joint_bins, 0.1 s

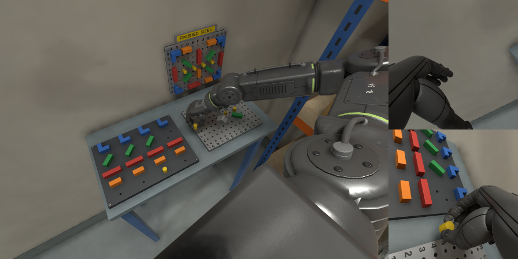R joints 67 84 -94 117 76 -31 -1, 430 -309 959, 0 0 -100, 80 60 0, 6, tips 13 30 104, 20 51 105, 4 46 105, -8 36 47, -18 35 43. L joints 143 61 -128 129 81 -67 67, 460 220 1209, 0 0 -100, -100 0 0, 81, tips 13 10 103, 18 -89 104, 3 -90 105, -11 -90 102, -24 -88 86. Torso joints 819. Base. Head -38 53. Camera 111 -47 1481, 47 -37 -80, -62 -78 0

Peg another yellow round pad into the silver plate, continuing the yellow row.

126 131 130 116 152 127 100 0 128 128 128 128 128 128 128 128 128 128 128 128 128 128 128 128 128 128 128 128 128 128 255 128 128 128 128 128 128 128 128 128 128 128 128 128 128 128 128 128 128 128 128 128
